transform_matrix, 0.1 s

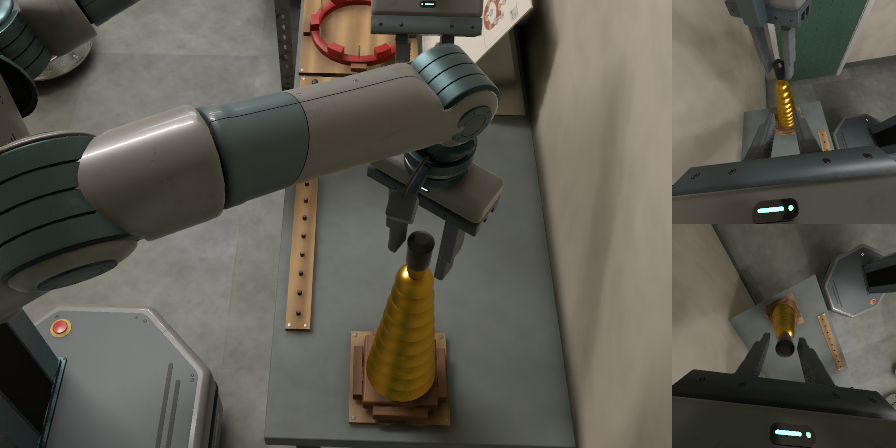R 661 -110 370, 0 0 -100, -83 56 0, 52. L 662 42 400, -1 -70 -71, -100 1 0, 33. Base. Camera 581 -588 1134, -2 56 -83, 100 3 0
right matrix: -0.563 -0.827 -0.005 0.661 -0.827 0.563 -0.001 -0.110 0.004 0.003 -1.000 0.370; gripper: 0.052
left matrix: -0.002 -1.000 -0.007 0.662 -0.710 0.006 -0.705 0.042 0.705 0.004 -0.710 0.400; gripper: 0.033
base: 0.000 0.000 0.000

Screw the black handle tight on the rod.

right matrix: -0.564 -0.826 -0.004 0.661 -0.826 0.564 -0.002 -0.111 0.004 0.003 -1.000 0.376
left matrix: -0.003 -1.000 -0.005 0.662 -0.710 0.005 -0.704 0.042 0.704 0.002 -0.710 0.400
